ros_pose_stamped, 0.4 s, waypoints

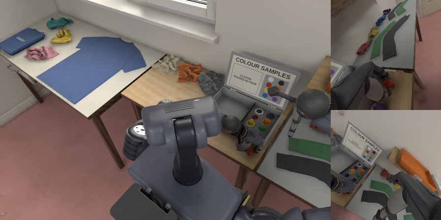R 443 -162 352, 0 0 -100, 100 0 0, 96, tips 15 -12 123, 21 106 124, 4 106 125, -13 107 122, -28 104 102. L 460 -40 31, 0 0 -100, -65 76 0, 19, tips 14 -29 125, 24 -63 126, 6 -62 125, -10 -40 60, -21 -39 54. Base. Camera -165 -187 1006, 45 49 -75, 64 -76 -11
right_pose: {position: {x: 0.4433, y: -0.1615, z: 0.3521}, orientation: {x: -0.707, y: -0.707, z: 0.000, w: 0.000}}
right_gripper: {position: 0.0960}
right_thumb: {thumb_x: 0.0149, thumb_y: -0.0120, thumb_z: 0.1231}
right_index: {index_x: 0.0211, index_y: 0.1056, index_z: 0.1242}
right_middle: {middle_x: 0.0039, middle_y: 0.1063, middle_z: 0.1253}
right_ring: {ring_x: -0.0125, ring_y: 0.1067, ring_z: 0.1216}
right_little: {little_x: -0.0282, little_y: 0.1044, little_z: 0.1022}
left_pose: {position: {x: 0.4605, y: -0.0403, z: 0.0311}, orientation: {x: 0.348, y: -0.938, z: 0.000, w: 0.002}}
left_gripper: {position: 0.0187}
left_thumb: {thumb_x: 0.0140, thumb_y: -0.0287, thumb_z: 0.1246}
left_index: {index_x: 0.0245, index_y: -0.0626, index_z: 0.1262}
left_middle: {middle_x: 0.0060, middle_y: -0.0622, middle_z: 0.1250}
left_ring: {ring_x: -0.0097, ring_y: -0.0401, ring_z: 0.0601}
left_little: {little_x: -0.0208, little_y: -0.0390, little_z: 0.0542}
base: {forward: 0.0000, left: 0.0000, turn_left: 0.000}

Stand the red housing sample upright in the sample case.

right_pose: {position: {x: 0.4434, y: -0.1614, z: 0.3521}, orientation: {x: -0.707, y: -0.707, z: 0.000, w: 0.000}}
left_pose: {position: {x: 0.4607, y: -0.0402, z: 0.0592}, orientation: {x: 0.348, y: -0.938, z: 0.000, w: 0.002}}
left_gripper: {position: 0.0038}
left_thumb: {thumb_x: 0.0160, thumb_y: -0.0406, thumb_z: 0.1216}
left_index: {index_x: 0.0231, index_y: -0.0551, index_z: 0.1242}
left_middle: {middle_x: 0.0060, middle_y: -0.0582, middle_z: 0.1230}
left_ring: {ring_x: -0.0097, ring_y: -0.0406, ring_z: 0.0573}
left_little: {little_x: -0.0208, little_y: -0.0400, little_z: 0.0522}
base: {forward: 0.0000, left: 0.0000, turn_left: -0.001}
